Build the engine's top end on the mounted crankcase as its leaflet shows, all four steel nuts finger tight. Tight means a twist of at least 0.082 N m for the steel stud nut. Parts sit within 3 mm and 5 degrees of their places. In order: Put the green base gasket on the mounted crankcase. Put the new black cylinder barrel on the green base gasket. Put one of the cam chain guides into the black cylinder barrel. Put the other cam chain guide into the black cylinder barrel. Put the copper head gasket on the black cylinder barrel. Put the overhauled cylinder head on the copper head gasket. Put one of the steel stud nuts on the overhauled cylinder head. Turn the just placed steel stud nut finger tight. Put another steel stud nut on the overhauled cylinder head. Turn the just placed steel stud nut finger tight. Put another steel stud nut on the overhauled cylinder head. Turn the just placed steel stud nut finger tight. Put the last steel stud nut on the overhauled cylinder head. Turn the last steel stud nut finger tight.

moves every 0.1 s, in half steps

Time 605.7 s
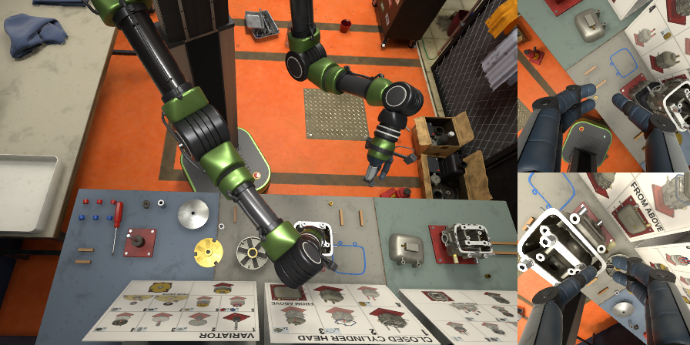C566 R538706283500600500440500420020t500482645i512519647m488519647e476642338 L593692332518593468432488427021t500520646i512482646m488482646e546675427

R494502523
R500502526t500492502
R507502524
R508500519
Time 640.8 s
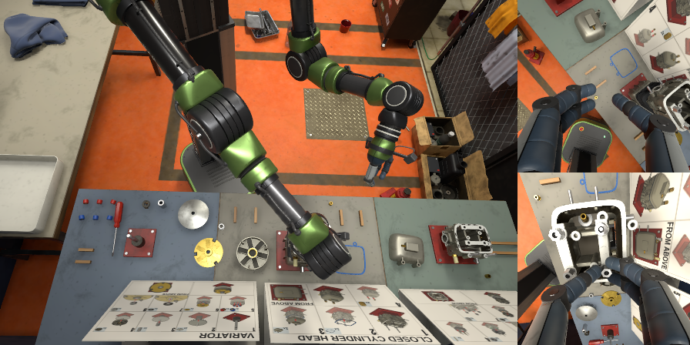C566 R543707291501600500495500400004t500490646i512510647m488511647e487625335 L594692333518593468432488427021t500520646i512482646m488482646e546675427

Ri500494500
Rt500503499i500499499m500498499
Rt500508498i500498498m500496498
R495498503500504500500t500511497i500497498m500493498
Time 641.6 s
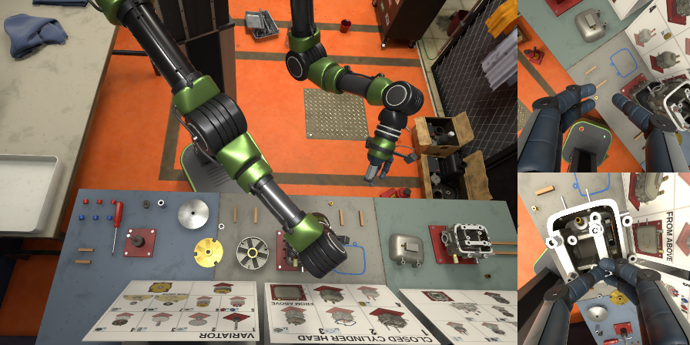C566 R543708291500600500477500403000t500494644i512503644m488506645e483634338 L594692333518593468432488427021t500520646i512482646m488482646e546675427

R497496500498570499500
R498496499498594499500
R498496499498618499500
R497496497501634498500
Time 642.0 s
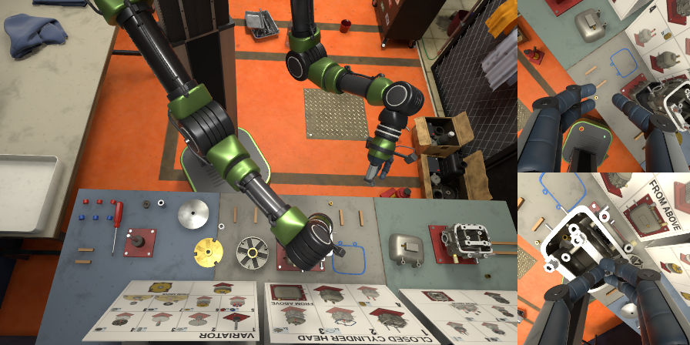C566 R544707291500600499432499426000t500494645i512503644m488507646e476648345 L594692333518593468432488427021t500520646i512482646m488482646e547675427

R497496497501640498500
R494498498500640497500
R494498498498640499500
R493498499498640499500
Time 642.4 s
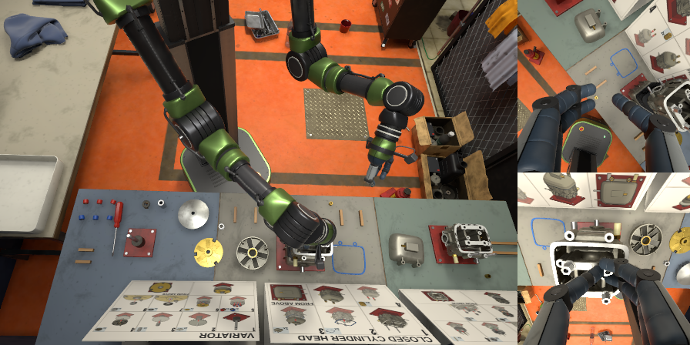C566 R544707290499600500400499500000t500492645i512503644m488508646e470659355 L594692333518593468432488427021t500520646i512482646m488482646e547675427

R493496499500624497500
R494496501498580496500
R495496503497538497500
hold
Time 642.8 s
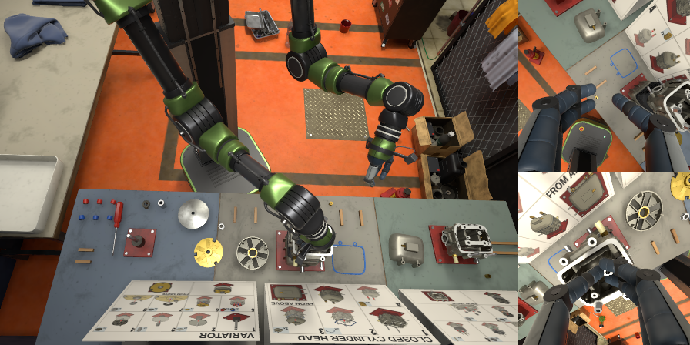C566 R544707289501600500415500552000t500492645i512503644m488508646e468663360 L594692333518593468432488427021t500520646i512482646m488482646e546675427

R495498503
hold
R496498502500500500500
hold
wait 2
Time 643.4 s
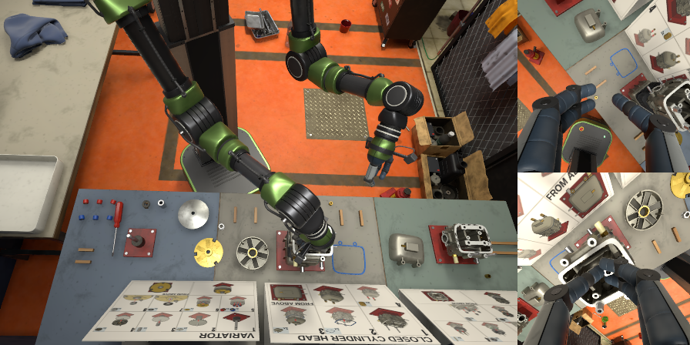C566 R544707289501600500416501554000t500493645i512503644m488508646e468663360 L594692333518593468432488427021t500520646i512482646m488482646e546675427

hold
Rt500506497i500501500m500497499
Rt500498499i500507501m500503500
Rt500490500i500513502m500508501
Rt500488501i500514503m500509501
Rt500490501i500516503m500509501
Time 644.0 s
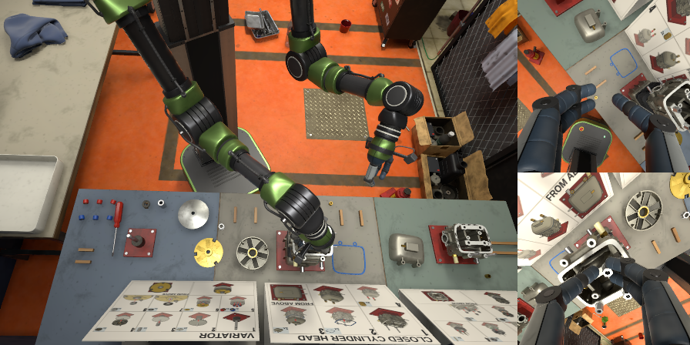C566 R544707289501600500416501554014t500483645i512514646m488515647e468663360 L594692333518593468432488427021t500520646i512482646m488482646e546675427

Rt500495500i500512502m500506500
Rt500499500i500504500m500502500
Ri500499500
R499498502m500499500
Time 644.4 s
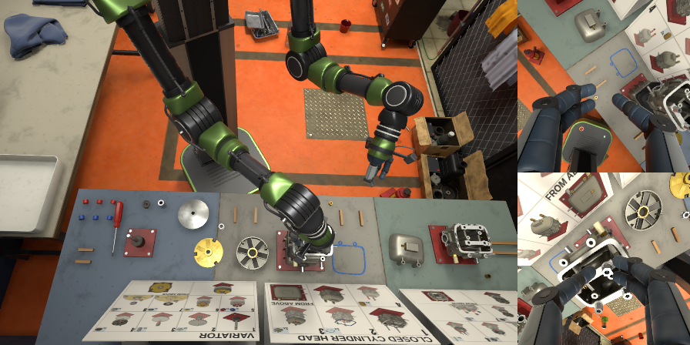C566 R544707289500600500416501553021t500481646i512520647m488519647e468663360 L594692333518593468432488427021t500520646i512482646m488482646e547675427

hold
R497498503500472500500
R495498506500428503500
R495498506500388500500
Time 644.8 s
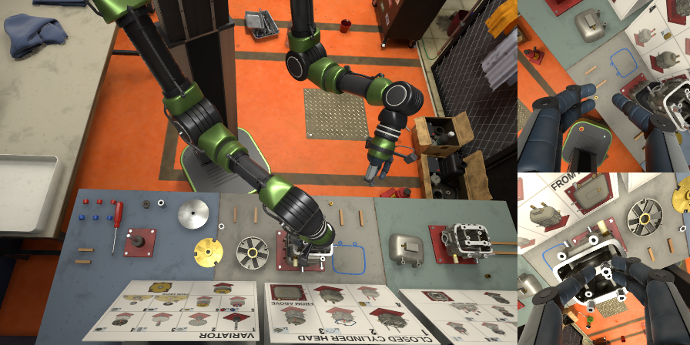C566 R544707290499600500405499531020t500481646i512518647m488518647e468663359 L594692333518593468432488427021t500520646i512482646m488482646e547675427

R498498506500368500500
R499498504500362497500
R499496504501360498500
R498496506501360498500
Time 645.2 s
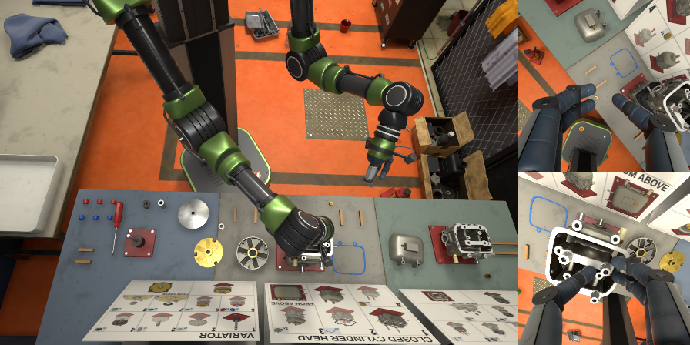C566 R544708290499600498412499452020t500481646i512518647m488518647e472655350 L594692333518593468432488427021t500520646i512482646m488482646e547675427

R496496507503360500500
R495496506504376498500
R495494506504400498500
R496496505501420498500
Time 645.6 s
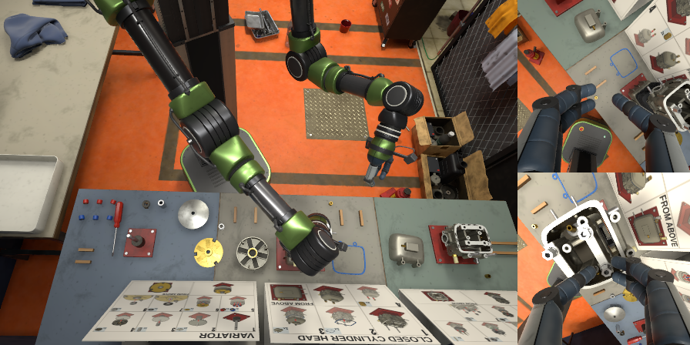C566 R543708290501600500465500406020t500481646i512518647m488518647e480641340 L594692333518593468432488427021t500520646i512482646m488482646e546675427

R496496505500432500500
R495496503500444500500
R493494505500464500500
hold
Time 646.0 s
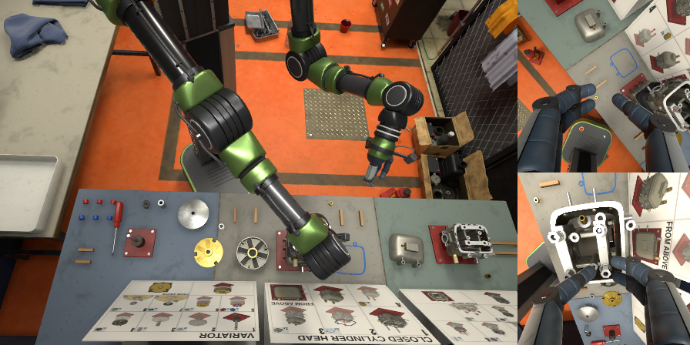C566 R544707290501600500493500400020t500481646i512518647m488518647e487625335 L594692333518593468432488427021t500520646i512482646m488482646e546675427

hold
hold
hold
hold
Rt500504500i500496500m500496500
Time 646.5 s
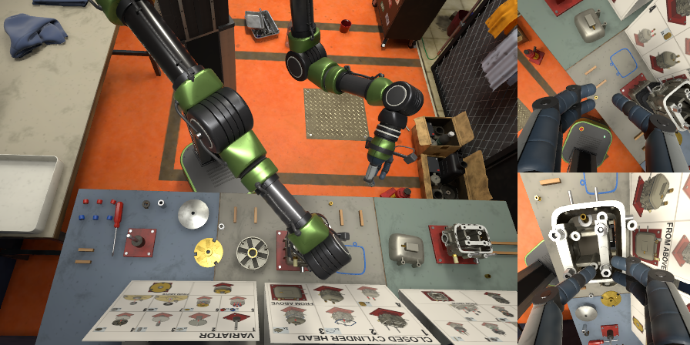C566 R543707290501600500495500400020t500481646i512518647m488518647e487624335 L594692333518593468432488427021t500520646i512482646m488482646e546675427

Rt500505500i500494500m500495500
Rt500505500m500495500
Rt500505500i500494500m500495500
Rt500505500i500494500m500495500
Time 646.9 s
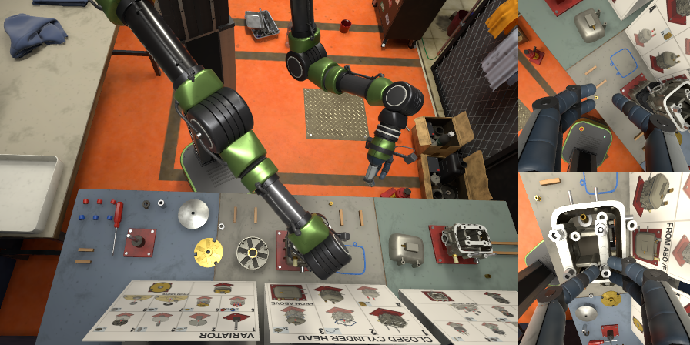C566 R543707290501600500495500400009t500487646i512512647m488513647e487624335 L594692333518593468432488427021t500520646i512482646m488482646e546675427

Rt500505500i500494500m500495500
Rt500501500i500494500m500499500
Rt500503499i500498499m500497499
R495498506500502500500t500506497i500498498m500494497
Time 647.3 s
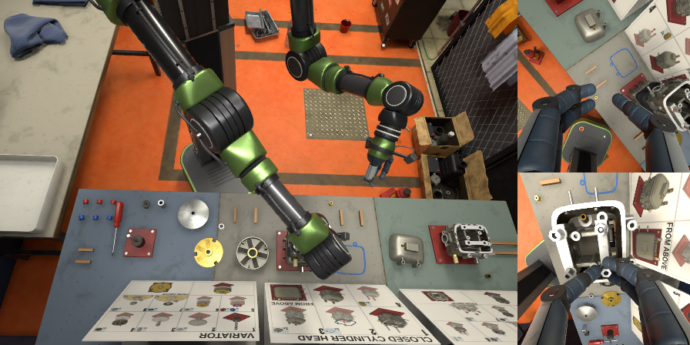C566 R543707290501600500495500400003t500488646i512507647m488512647e487624335 L594692333518593468432488427021t500520646i512482646m488482646e546675427

R496498505500518500500t500509495i500497497m500492496
R496498505500538500500t500510496i500494498m500491497
R496498505500552500500t500506498i500497499m500495499
R496496505500558500500t500506498m500494498
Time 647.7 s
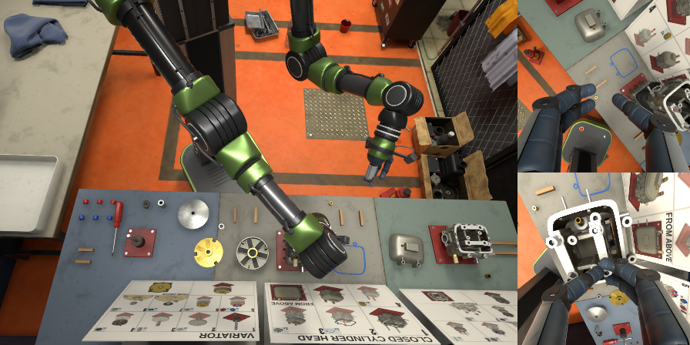C566 R543707291500600500478500403000t500493644i512503645m488507646e483634338 L594692333518593468432488427021t500520646i512482646m488482646e546675427

R496496502500566500500t500505498i500498499
R498498499500592500500t500506498m500496499
R498498499500616500500
R497498497498632499500
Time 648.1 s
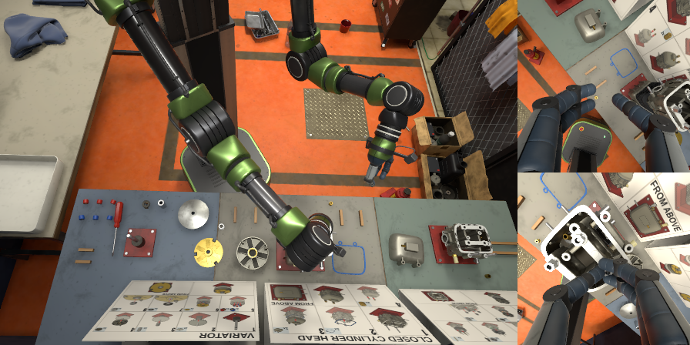C566 R544707291499600500433499425000t500493644i512502644m488506646e476647344 L594692333518593468432488427021t500520646i512482646m488482646e547675427

R497498497500638497500
R494498498500640497500
R494498498500640497500
R493498499498640499500
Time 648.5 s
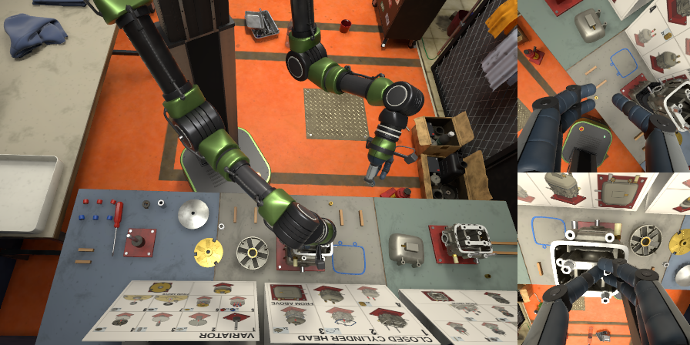C566 R544707290499600500400499498000t500492645i512501644m488506646e470659354 L594692333518593468432488427021t500520646i512482646m488482646e547675427

R494498501498626499500
R494498501498586499500
hold
R495500503
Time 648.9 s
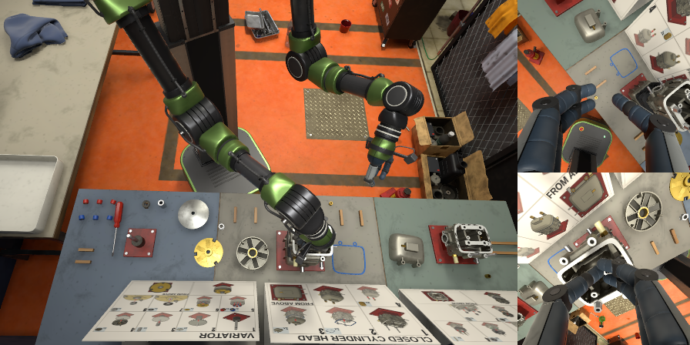C566 R544707289500600500415500553000t500492645i512500643m488506646e469663360 L594692333518593468432488427021t500520646i512482646m488482646e546675427

hold
hold
R496498502500500500500
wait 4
Rt500507497i500501501m500497498
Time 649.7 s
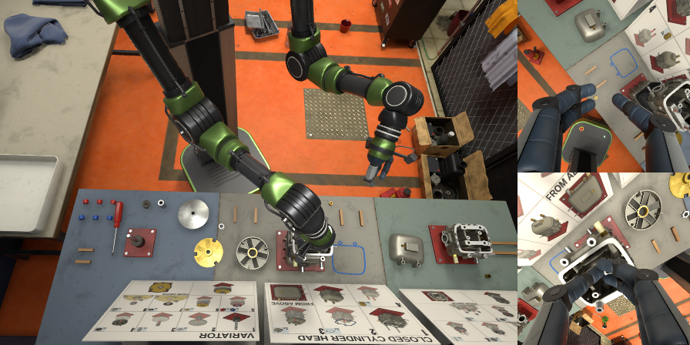C566 R544707289500600500416500554000t500492645i512500643m488506646e469663360 L594692333518593468432488427021t500520646i512482646m488482646e546675427

Rt500500499i500508502m500503499
Rt500492500i500515503m500509500
Rt500489500i500517503m500511500
Rt500490501i500519504m500511501
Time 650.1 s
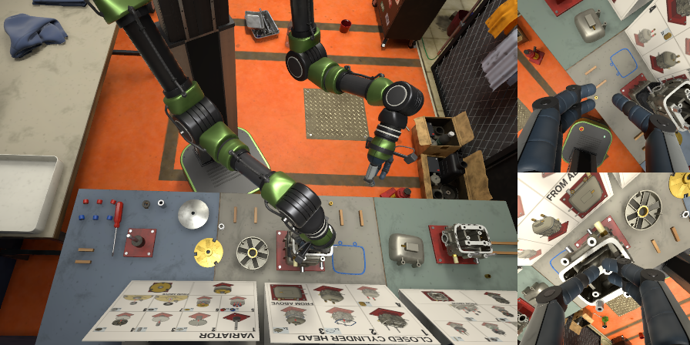C566 R544707289500600500416500554011t500484645i512510645m488514646e469663360 L594692333518593468432488427021t500520646i512482646m488482646e546675427

Ri500518504m500509501
Rt500498500i500509501m500503500
Ri500501500
Ri500497499m500498500
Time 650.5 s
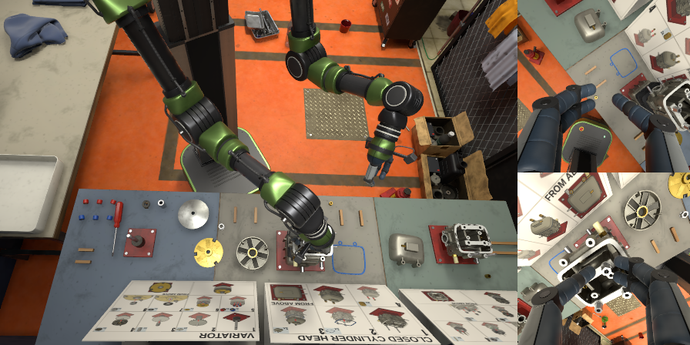C566 R544707289500600500416500554023t500480645i512521647m488519646e469663360 L594692333518593468432488427021t500520646i512482646m488482646e547675427

hold
R497498503500476500500i500497500
R496500505500430500500
R495500506500392500500i500499500
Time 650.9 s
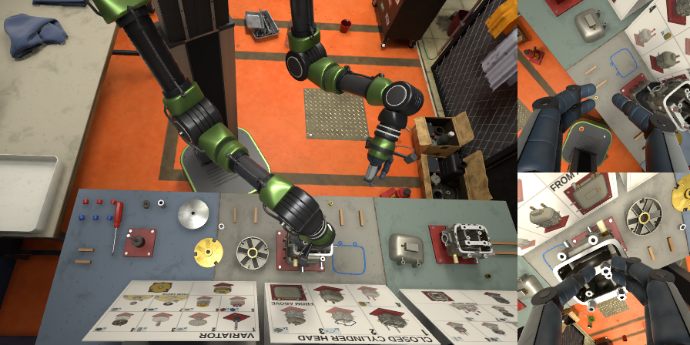C566 R544707290499600500406499533020t500480645i512518647m488518646e468663359 L594692333518593468432488427021t500520646i512482646m488482646e547675427

R498500506498370499500
R499498504500362497500
R499498504501360498500
R498496506501360498500
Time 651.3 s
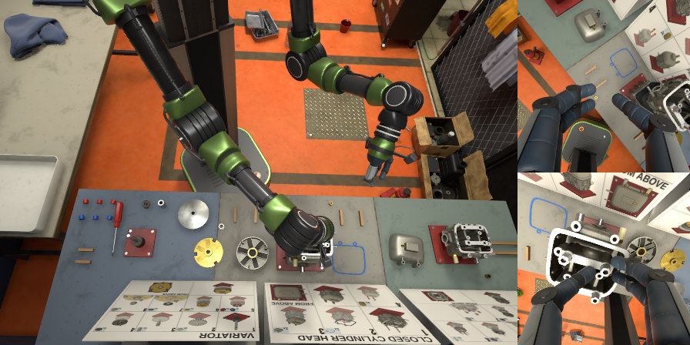C566 R544708290499600499411499454020t500481645i512518646m488518646e471656351 L594692333518593468432488427021t500520646i512482646m488482646e547675427

R498496506501360498500
R495494506501374498500
R495494506503398500500
R495496506503420500500
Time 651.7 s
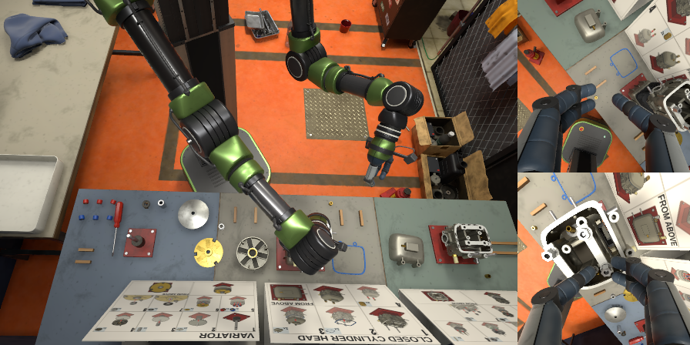C566 R543708290501600499463500407020t500481645i512518646m488518646e479642341 L594692333518593468432488427021t500520646i512482646m488482646e546675427

R495496503502432501500
R495496503500442500500
R495494506500460500500
hold
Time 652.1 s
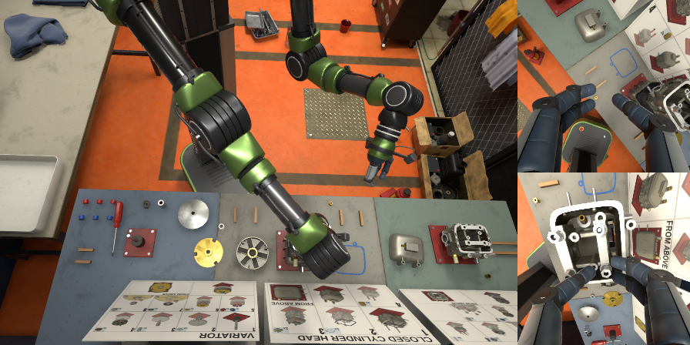C566 R543707290501600500494500400020t500481645i512518646m488518646e486627336 L594692333518593468432488427021t500520646i512482646m488482646e546675427

hold
hold
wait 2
Rt500501500i500499500m500499500
Rt500504500i500495500m500495500
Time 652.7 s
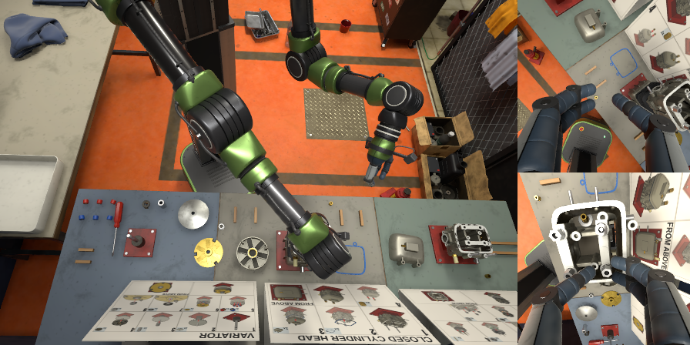C566 R543707291501600500495500400020t500481645i512518646m488518646e487625335 L594692333518593468432488427021t500520646i512482646m488482646e546675427

hold
Rt500504500i500495500m500495500
Rt500504500i500495500m500495500
Rt500504500i500495500m500495500
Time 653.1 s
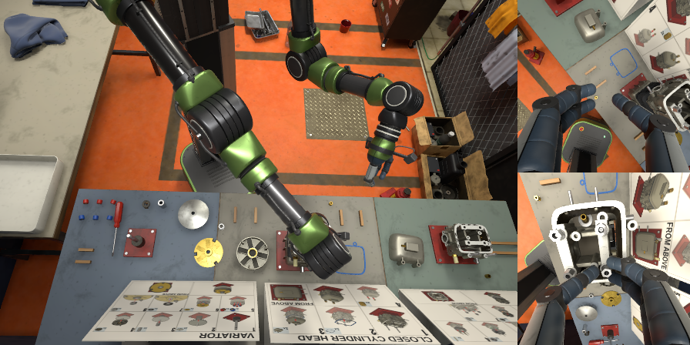C566 R543707290501600500495500400008t500486645i512511647m488512647e487625335 L594692333518593468432488427021t500520646i512482646m488482646e546675427

Rt500504500i500495500m500498500
Rt500504500i500495500m500501500
R495498506t500505500i500495500m500501500
Rt500505500
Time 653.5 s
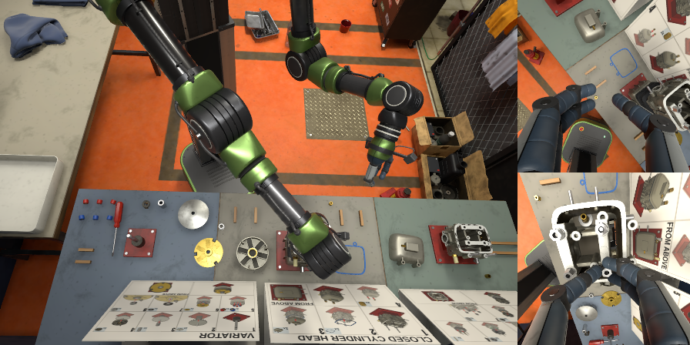C566 R543707291501600500495500400002t500490646i512506647m488512647e487625335 L594692333518593468432488427021t500520646i512482646m488482646e546675427

Rt500502499i500498499m500496499
Rt500506497i500496498m500492498
Rt500509496i500493497m500490497
Rt500507497i500495498
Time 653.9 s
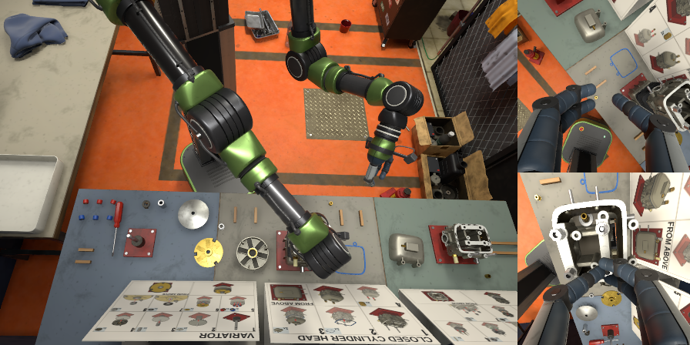C566 R543708291501600500495500400000t500494644i512501645m488506646e487625335 L594692333518593468432488427021t500520646i512482646m488482646e547675427

R495496503500502500500t500505498m500496498
R497496500500520500500t500505498m500497499
R497496500500546500500
R497496500498566499500i500498500
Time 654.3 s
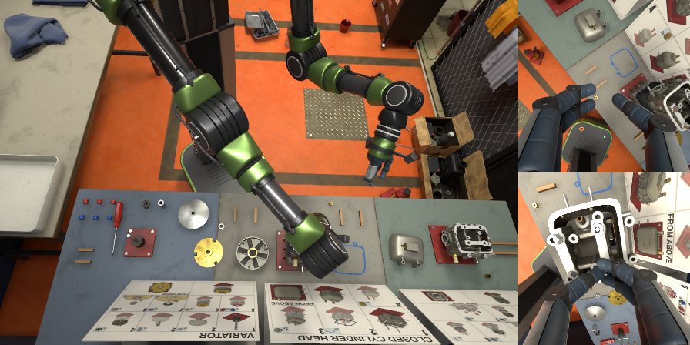C566 R543707291500600500479500402000t500494644i512500644m488503644e485630336 L594692333518593468432488427021t500520646i512482646m488482646e547675427

R497496500498582499500
R498496499498602499500i500499499
R498498496500622500500i500499499
R497498497501634498500
